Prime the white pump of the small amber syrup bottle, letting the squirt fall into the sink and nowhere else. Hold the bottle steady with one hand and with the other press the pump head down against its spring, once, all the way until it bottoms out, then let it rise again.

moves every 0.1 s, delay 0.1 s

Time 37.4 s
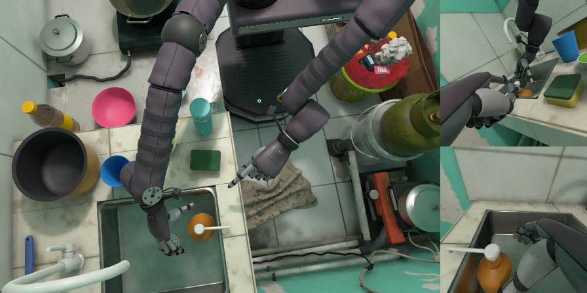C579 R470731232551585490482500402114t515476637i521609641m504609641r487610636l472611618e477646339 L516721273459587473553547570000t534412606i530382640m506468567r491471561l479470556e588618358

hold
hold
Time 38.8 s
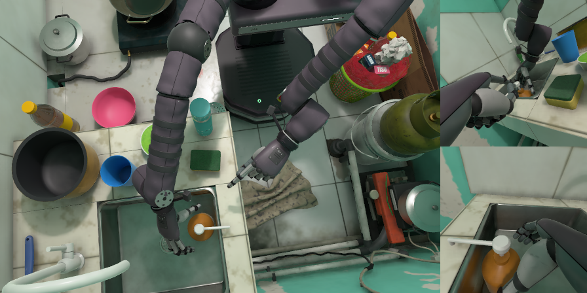C579 R476741231550586491483500402114t515476637i521609641m504609641r487610636l472611618e480653337 L515720273459587474554546570000t534412606i530382640m506468567r491471561l479470556e588618358

R510514500t500511502i500488500m500488500r500488500l501490503 L500497501
Rt500511502i500488500m500488500r500488500l500490502 L499497501
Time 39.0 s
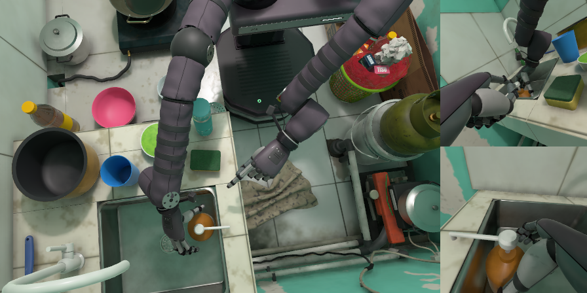C579 R478744231550586492483500401114t515476638i521608641m504608641r488609636l472610619e480654337 L515720273460588473554546571000t534412606i530382640m506468567r491471561l479470556e588618359

Rt500513500i500488500m500488500r500488500l500488500 L500497501
Rt500511500i500489500m500488500r500489500l500490499
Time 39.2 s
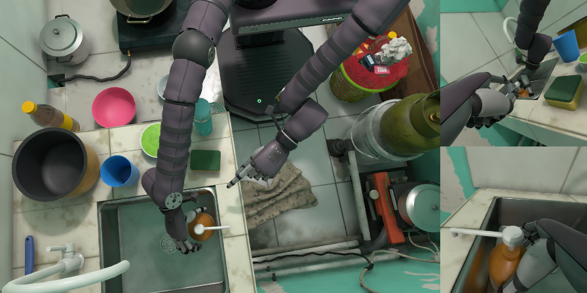C579 R479746231550586492483500401098t515486640i521598641m504599641r488599636l473601621e481655336 L515719273460588473554546571000t534412606i530382640m506468567r491471561l479470556e587617359

Rt500507501i500496500m500498500r500494500l500495500
Rt500517502i500492500m500497500r500496500l500496500
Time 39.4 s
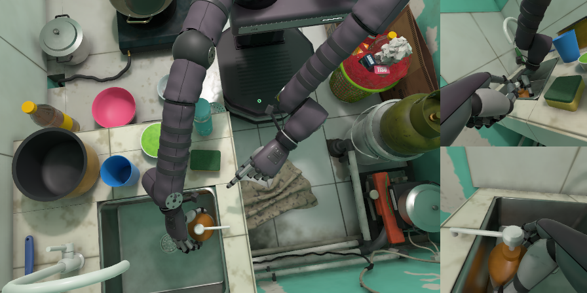C579 R479746231550586491483500401084t515492640i521591641m504592641r488592636l473594621e481656336 L515719273460588473554546571000t534412606i530382640m506468567r491471561l479470556e587617359

Rt501528501i499487499m500494499
Rt501530500i499485499m500492499
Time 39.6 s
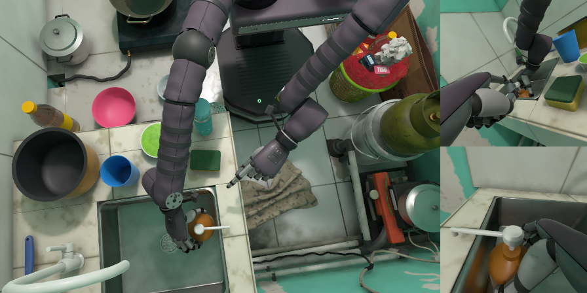C579 R479746231550586492483500401082t515494640i521591641m504592641r488590636l473592621e481656336 L515719273460588473554546571000t534412606i530382640m506468567r491471561l479470556e587617359

Rt501529499i499484499m500491499r500498500l500499500
Ri500483499l500499500
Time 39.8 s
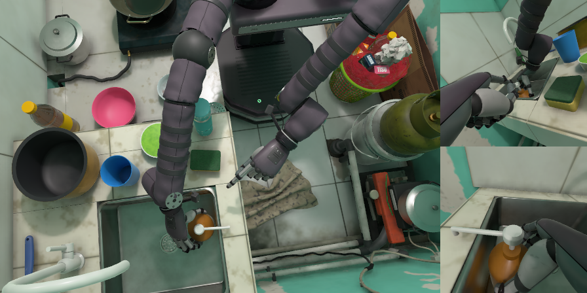C579 R479746231550586492483500401080t515496641i521591641m504591640r488588636l473590621e481655337 L515719273460588473554546571000t534412606i530382640m506468567r491471561l479470556e587617359

R500496501499502500500 L496499498
R498491502499504500500 L489500493499500500500
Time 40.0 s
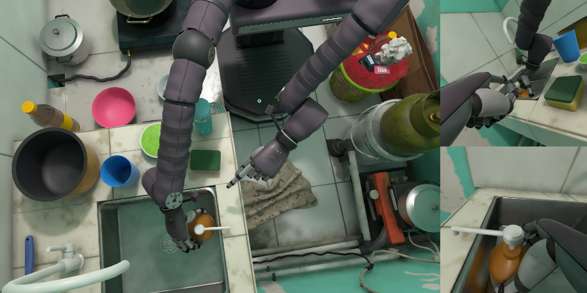C579 R479746231550586491483500401079t516496640i521591641m504591640r488587636l473590621e481655337 L515719273460588473554546571000t534412606i530382640m506468567r491471561l479470556e586617359

R492486506500508500500 L478502486
R484482511500512501500t501527499r500496500 L467503479
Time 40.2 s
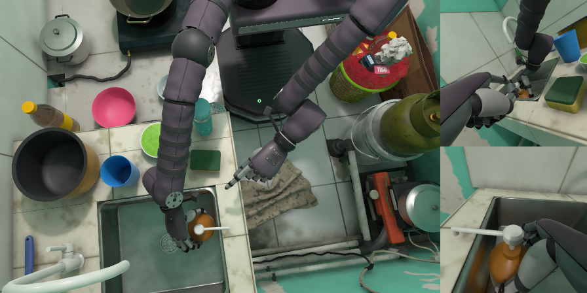C579 R479746231549586490481500402079t515497640i521591641m504592641r488587636l473589621e480654337 L513720271460588473554546571000t534412606i530382640m506468567r491471561l479470556e586618359

R476482516500515500500 L458505475498500500500
R472487520499516500500 L453506472
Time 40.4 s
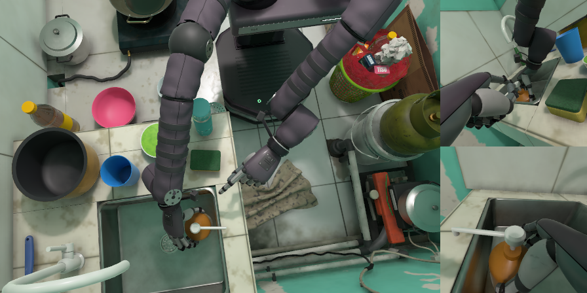C579 R476743232548587487474500403079t514497640i521591641m504592641r487587636l473589621e480649338 L507720268460588473554546571000t534412606i530382640m506468567r491471561l479470556e582621358

R471495520500516500500 L452508471498500499500
R475503518500514500500 L452508470498500499500
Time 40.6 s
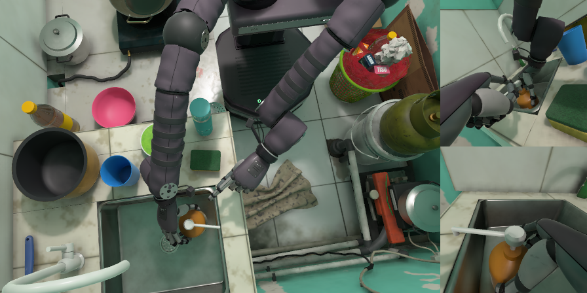C579 R471742235547586482465500406079t514496640i521591641m504592641r487586636l473589621e478643340 L499722263461588472554546570000t534412606i530382640m506468567r491471561l479470556e577627357

R482507513500512500500 L455509472
R490510509500509500500 L459509474498500500500
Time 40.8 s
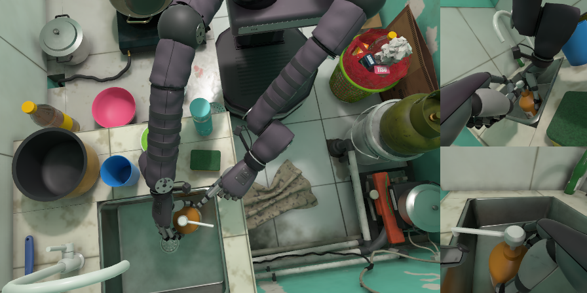C579 R467743237546586478458500409079t514497640i521591641m504592641r487587636l473589621e476640341 L491723258461588472555546570000t534412606i530382640m506468567r491471561l479470556e571635356

R495508506500506501500 L466509479
R498504503 L474507483498500501500
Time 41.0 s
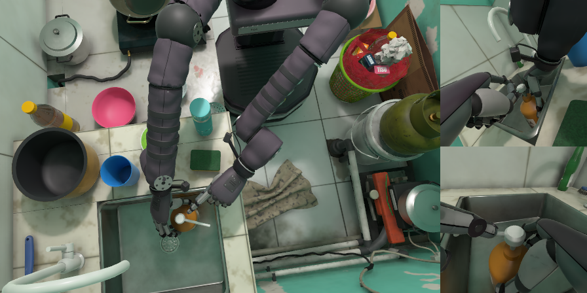C579 R465745238544586476453500412079t514497640i521591641m504592641r487586636l473589621e474640342 L484725254461588472555546569000t534412606i530382640m506468567r491471561l479470556e566644356

Rt503527499i499483498 L484505488
R500499502
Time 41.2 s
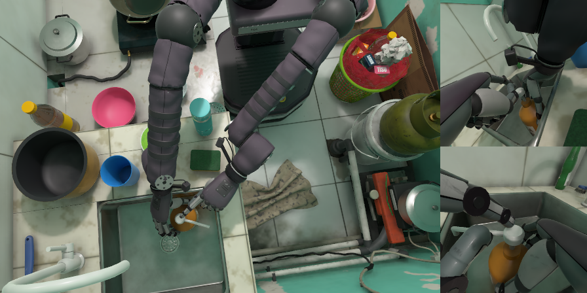C579 R465746239543587475451499413079t515497640i521591641m504592641r487586636l473589621e474640342 L480726251461588471555547569000t534412606i530382640m506468567r491471561l479470556e563653356

L498501498
hold
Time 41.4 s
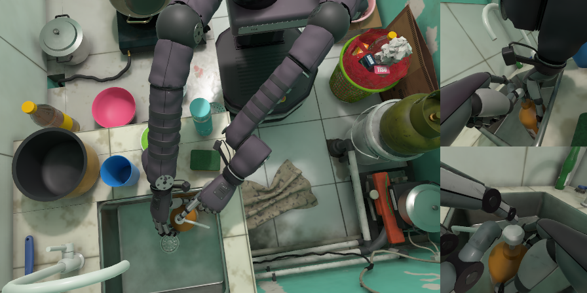C579 R465746239543587475451499413079t516497640i521591641m504592641r487586636l473589621e475640342 L479727249461587471555547569000t534412606i530382640m506468567r491471561l479470556e562658356

hold
hold
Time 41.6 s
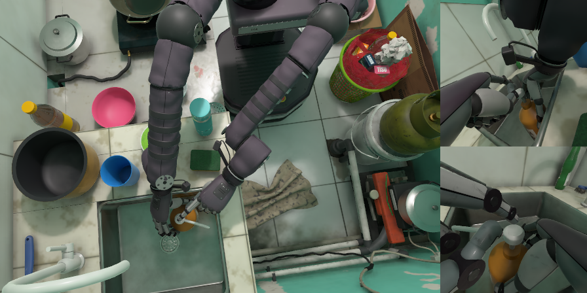C579 R465746239543587475451499413079t516497640i521591641m504592641r487586636l473589621e475640342 L479727249461587471555548569000t534412606i530382640m506468567r491471561l479470556e562659356

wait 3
L502498503
hold
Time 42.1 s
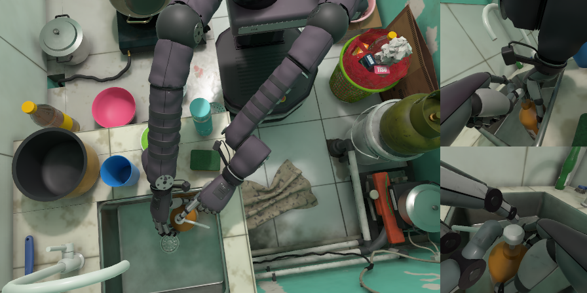C579 R465746239543587475451499413079t516497640i521591641m504592641r487586636l473589621e475640342 L478727249461587470554548569000t534412606i530382640m506468567r491471561l479470556e561660356

Rt500527499i499482499m501490499
hold
